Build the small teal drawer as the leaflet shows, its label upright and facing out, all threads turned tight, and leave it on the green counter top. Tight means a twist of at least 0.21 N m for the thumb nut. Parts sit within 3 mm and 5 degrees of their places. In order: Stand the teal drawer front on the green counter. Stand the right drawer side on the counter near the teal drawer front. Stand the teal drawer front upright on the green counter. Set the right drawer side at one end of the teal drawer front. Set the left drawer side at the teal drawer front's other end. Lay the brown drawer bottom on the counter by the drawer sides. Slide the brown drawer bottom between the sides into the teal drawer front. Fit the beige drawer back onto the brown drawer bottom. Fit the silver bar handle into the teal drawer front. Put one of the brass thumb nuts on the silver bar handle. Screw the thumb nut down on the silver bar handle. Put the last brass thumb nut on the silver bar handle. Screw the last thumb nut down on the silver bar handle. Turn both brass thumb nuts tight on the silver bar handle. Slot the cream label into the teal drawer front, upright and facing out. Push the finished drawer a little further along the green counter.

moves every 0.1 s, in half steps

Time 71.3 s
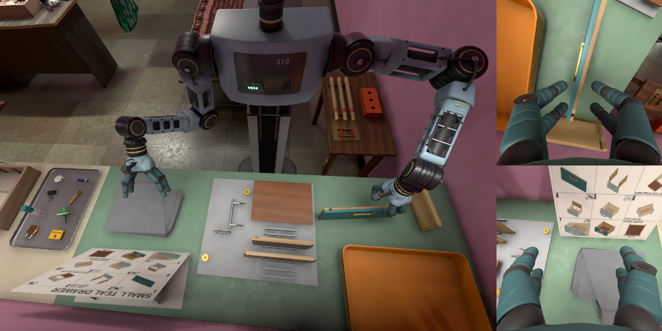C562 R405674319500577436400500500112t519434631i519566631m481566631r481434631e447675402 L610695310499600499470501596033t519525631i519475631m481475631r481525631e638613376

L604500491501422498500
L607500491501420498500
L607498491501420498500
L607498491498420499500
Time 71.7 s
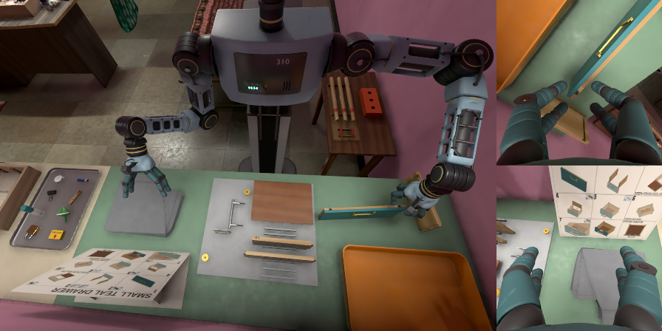C562 R405674319500577436400500500112t519434631i519566631m481566631r481434631e447675402 L628695308500600500431500573033t519525631i519475631m481475631r481525631e639609377

L607498491498422499500
L607498491500420497500
L607498491501420498500
L606500489501422498500
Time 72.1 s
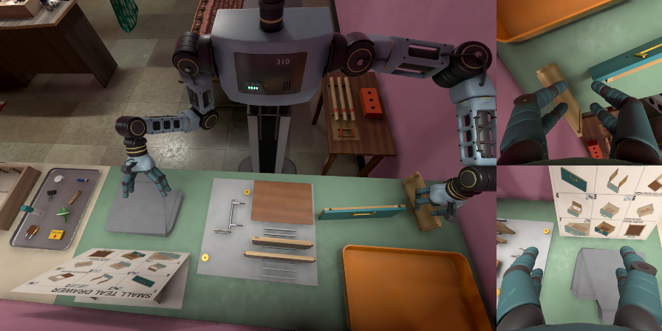C562 R406674319500577436400500500112t519434631i519566631m481566631r481434631e447675402 L646695306500600500406500535033t519525631i519475631m481475631r481525631e639610377

L597502490498426499500
L586508491498436499500
L559530495500454497500
L533550499500474497500
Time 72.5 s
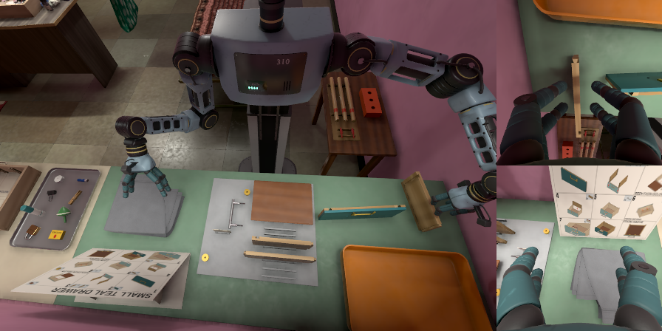C562 R406673319500577436400500500112t519434631i519566631m481566631r481434631e447675402 L660698305500600500400500501033t519525631i519475631m481475631r481525631e637617374

L512546502
hold
L499508502
hold
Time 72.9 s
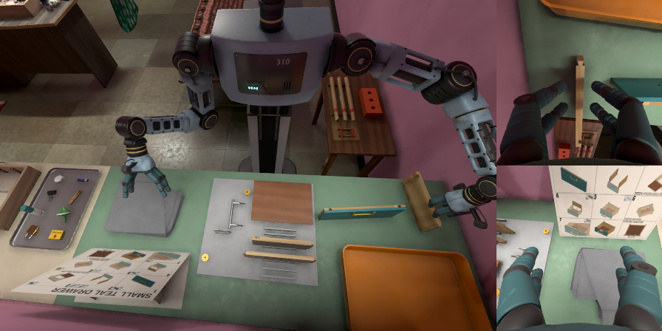C562 R406674319500577436400500500112t519434631i519566631m481566631r481434631e447675402 L661703305500600500400500498033t519525631i519475631m481475631r481525631e636621372

hold
L499498502500500500500
hold
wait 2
L496514502
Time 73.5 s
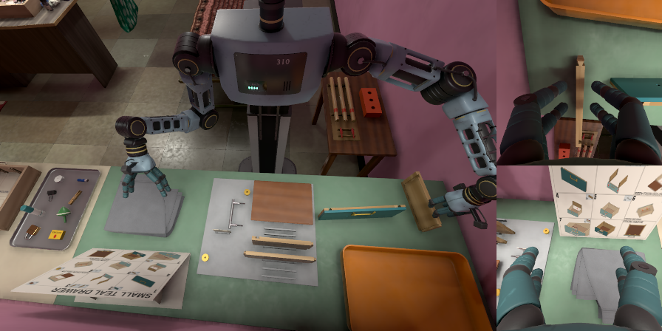C562 R406674319500577436400500500112t519434631i519566631m481566631r481434631e447675402 L661703305500600500400500498033t519525631i519475631m481475631r481525631e636621372

L494530500e493514489
L496542499500502500500
L496544499
L497542500
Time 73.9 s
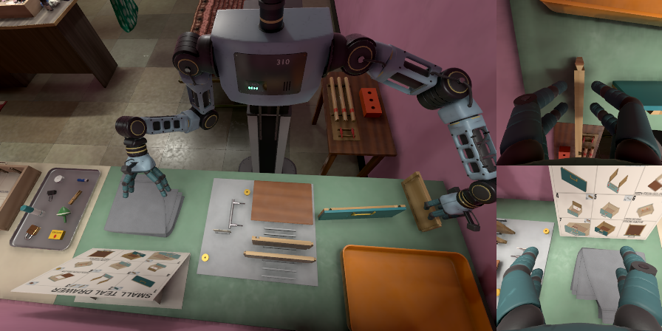C562 R406674319500577436400500500112t519434631i519566631m481566631r481434631e447675402 L661710304500600500400500499033t519525631i519475631m481475631r481525631e635624370

L497538503
L497526503
hold
hold
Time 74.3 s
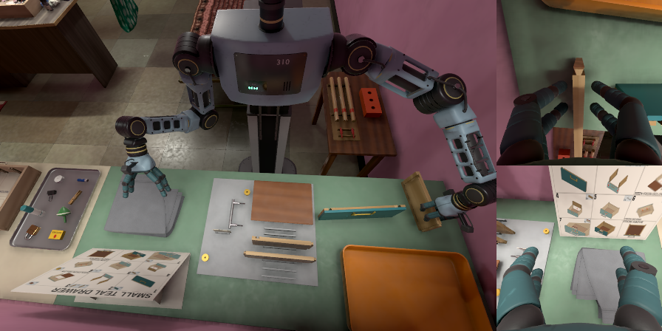C562 R406674319500577436400500500112t519434631i519566631m481566631r481434631e447675402 L660714304500600500400500499033t519525631i519475631m481475631r481525631e633628369

L499498502
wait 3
Lt500494500i500506500m500505500r500495500
hold
Lt500494500i500506500m500505500r500495500
Lt500494500i500506500m500505500r500495500
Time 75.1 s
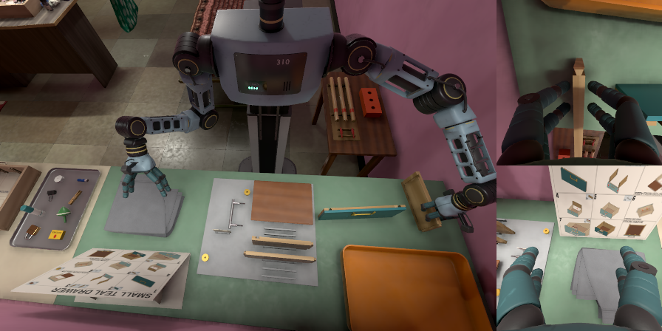C562 R406674319500577436400500500112t519434631i519566631m481566631r481434631e447675402 L660714304500600500400500499022t519519631i519480631m481479631r481520631e633628369

Lt500494500i500506500m500505500r500495500
Lt500494500i500506500m500505500r500495500
Lt500494500i500506500m500505500r500495500
Lt500499499i500501499m500505500r500495500
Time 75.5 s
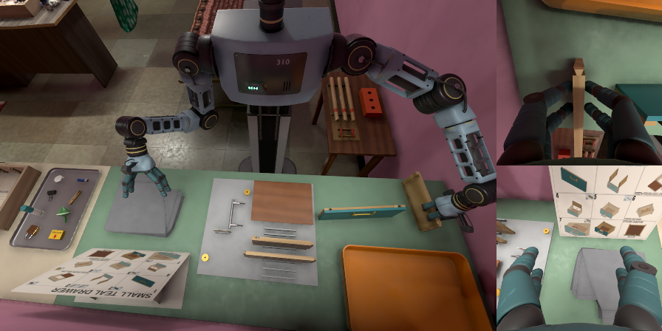C562 R406674319500577436400500500112t519434631i519566631m481566631r481434631e447675402 L660714304500600500400500499011t519513632i519486632m481485631r481515631e633628369

Lt500500499i500501499m500505500r500495500
Lm500500499r500498500
Lt500488496i500517493m500515494r500486494
Lt500478490i500531484m500529484r500472484
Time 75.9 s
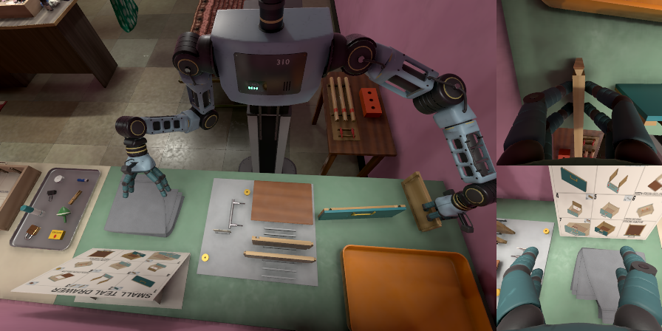C562 R406674319500577436400500500112t519434631i519566631m481566631r481434631e447675402 L661714304500600500400500499009t519512631i519487631m481487631r481512631e633628369

L499494502t500472484i500539473m500538474r500463474
L497476503
L497450503t500474485r500465475
L497416503
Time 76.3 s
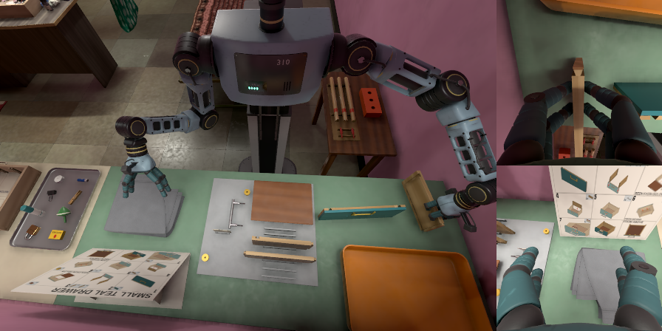C562 R406674319500577436400500500112t519434631i519566631m481566631r481434631e447675402 L661710304501600500400501499007t519511630i519487631m481488631r481511630e634626370

L500388503
L499370504
L499364504
L497376503
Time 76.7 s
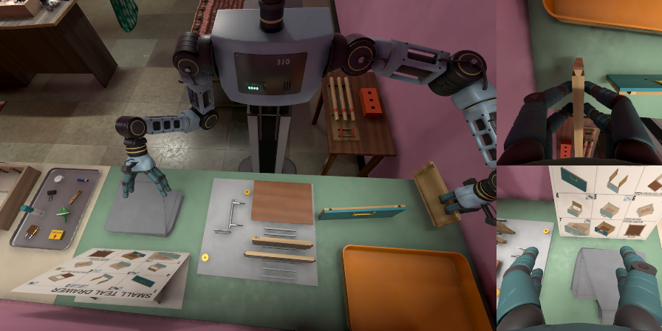C562 R406674319500577436400500500112t519434631i519566631m481566631r481434631e447675402 L661690304501600500400501499007t519511630i519487631m481488631r481511630e638615374

L497396503
L499432502
L497464503
hold
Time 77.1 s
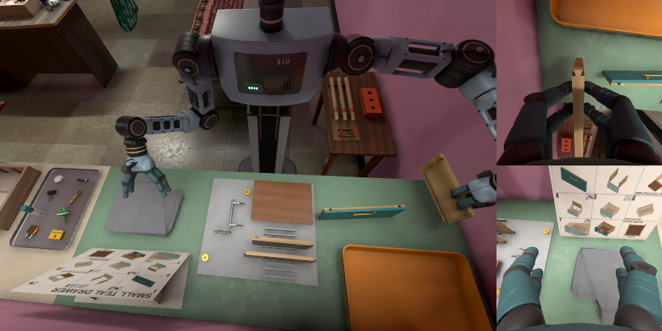C562 R406674319500577436400500500112t519434631i519566631m481566631r481434631e447675402 L660679304500600500400500499007t519510630i519487631m481488631r481511630e639609376

hold
hold
L480496515
L459494531
L432494550
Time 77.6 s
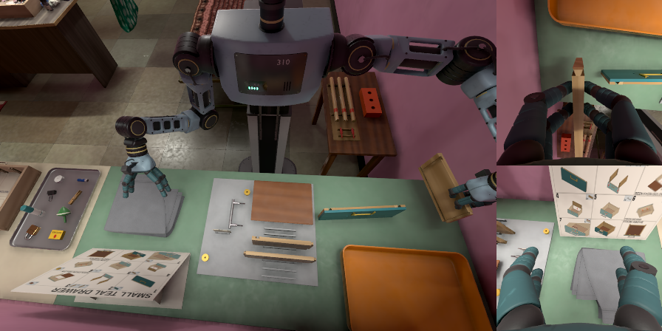C562 R406674319500577436400500500112t519434631i519566631m481566631r481434631e447675402 L659679305501600500400501499007t519511630i519487631m481488631r481511630e639606378

L411494566
L395496579502498501500
L388498581
L393504578
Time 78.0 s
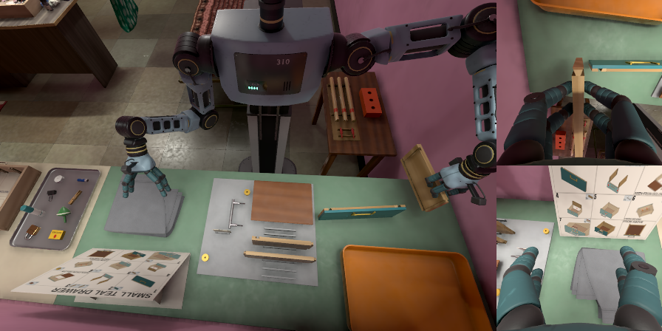C562 R405674319500577436400500500112t519434631i519566631m481566631r481434631e447675402 L643679316502600500400502499007t519510630i519487631m481488631r481511630e638590385

L407512568
L436526548
L464536527
L487532513
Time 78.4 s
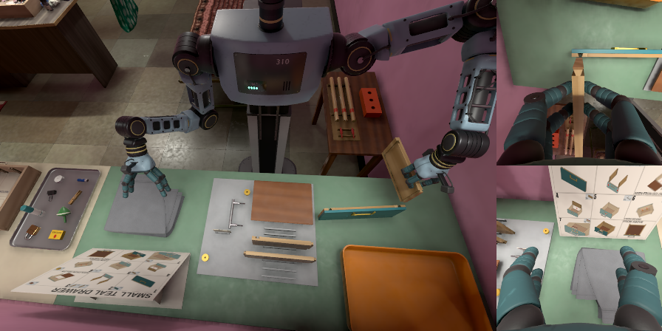C562 R405674319500577436400500500112t519434631i519566631m481566631r481434631e447675401 L631681325501600500400501498007t519510630i519487631m481488631r481511630e637585388

hold
hold
L497498503
Lt500475486i500538474r500465474
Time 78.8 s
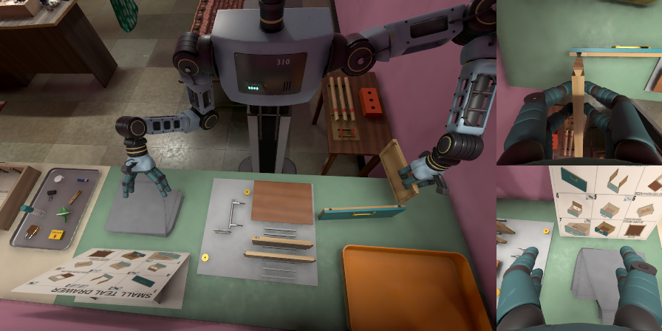C562 R406674319500577436400500500112t519434631i519566631m481566631r481434631e447675402 L631685325500600500400500498007t519510630i519487631m481488631r481511630e637586387

hold
hold
L500504494501500498500
L499510492503502497500
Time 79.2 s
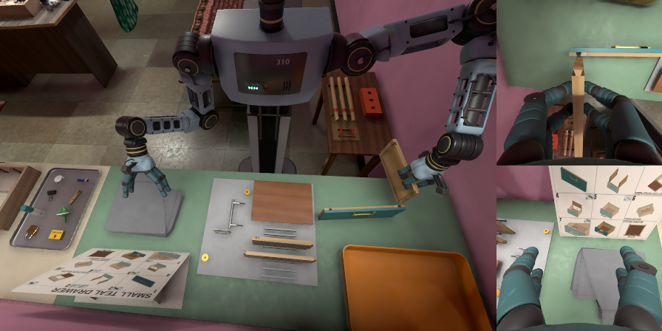C562 R406674319500577436400500500112t519434631i519566631m481566631r481434631e447675401 L631685325501600500400501498007t519511630i519487631m481488631r481511630e637586387

L498514490
L498516496
L498512499
hold
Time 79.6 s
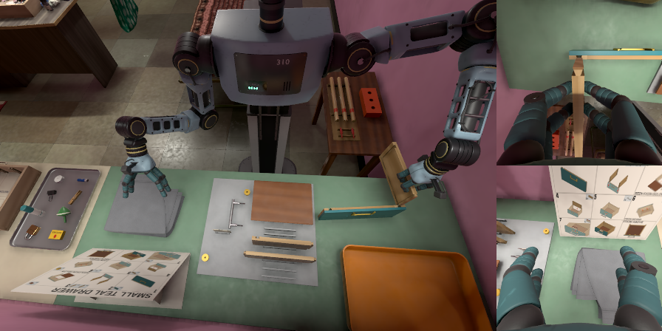C562 R406674319500577436400500500112t519434631i519566631m481566631r481434631e447675402 L631688323501600501400502499007t519511630i519487631m481488631r481511630e638589385

hold
hold
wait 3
L499500502
L499502502
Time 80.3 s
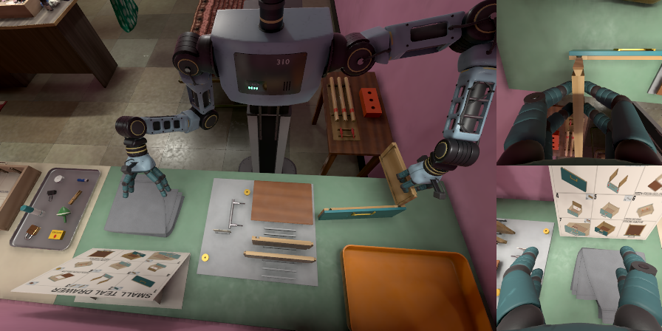C562 R406674319500577436400500500112t519434631i519566631m481566631r481434631e447675402 L631688323502600501400502499007t519511630i519487631m481488631r481511630e638590385

L499506502
L499508502
L499508502
L499508502
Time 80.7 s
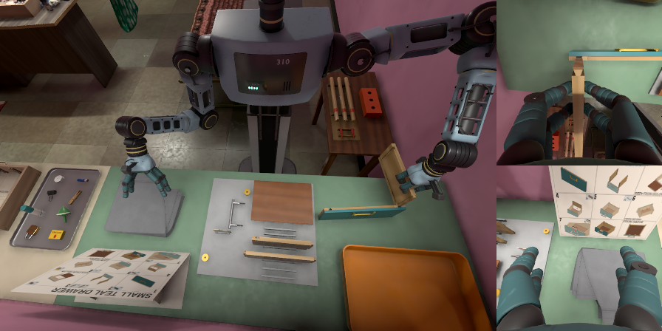C562 R406674319500577436400500500112t519434631i519566631m481566631r481434631e447675402 L631690323502600501400502499007t519511630i519487631m481488631r481511630e638591385

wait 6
Lt500476487m500537473r500464474
hold
hold
L497506503
L497518503500500497500
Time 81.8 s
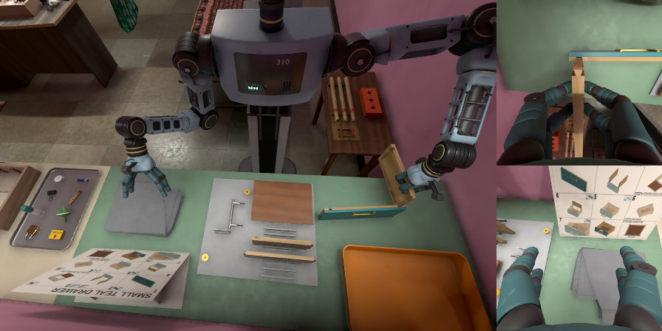C562 R406674319500577436400500500112t519434631i519566631m481566631r481434631e447675402 L631691323502600501400502499007t519511630i519487631m481488631r481511630e638591384

L497538503
L497554503
L497566503
L497570503
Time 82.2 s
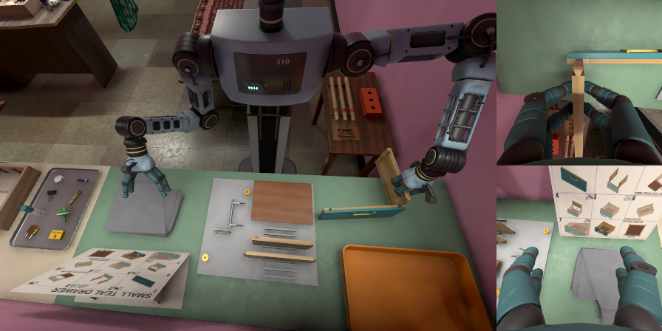C562 R405674319500577436400500500112t519434631i519566631m481566631r481434631e447675402 L631699323503600501400503499007t519511630i519487631m481488631r481511630e639597382

L499572504
L499570504
L497560503
L497548503
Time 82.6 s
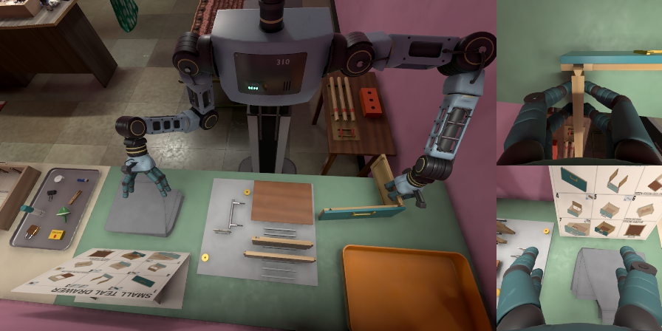C562 R406674319500577436400500500112t519434631i519566631m481566631r481434631e447675402 L631711323502600501400502499007t519511630i519487631m481488631r481511630e639606380

L499528502
hold
L497502503
hold
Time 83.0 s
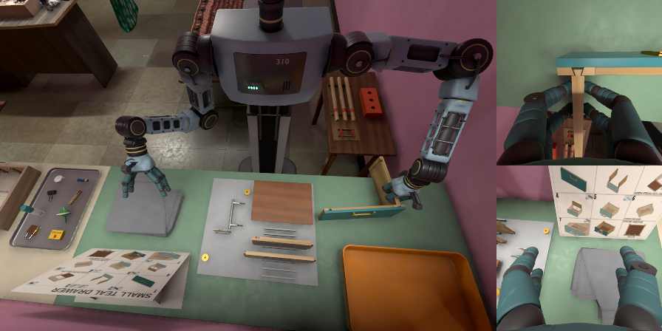C562 R405674319500577436400500500112t519434631i519566631m481566631r481434631e447675402 L631714323503600501400503499007t519511630i519487631m481488631r481511630e639608379

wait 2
L499504502t500487495i500521490m500521489r500480489
Lt500499500i500499500m500499500r500499500
Lt500502500i500498500m500498500r500502500
Lt500504500i500496500m500496500r500504500
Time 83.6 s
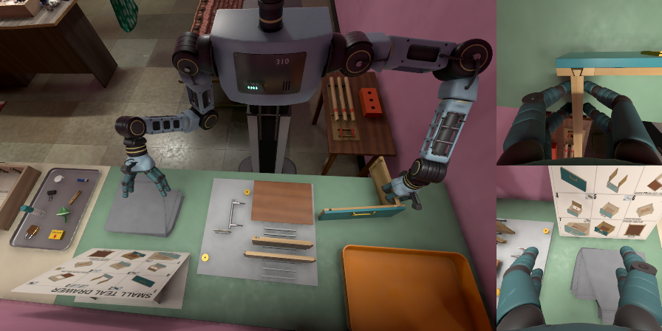C562 R405674319500577436400500500112t519434631i519566631m481566631r481434631e447675402 L631715323503600501400503499012t519512631i519484631m481485631r481513631e639609379

Lt500511500i500492500m500491500r500510500
Lt500512500i500491500m500490500r500511500
Lt500507500i500494500m500494500r500507500
Li500498500m500498500
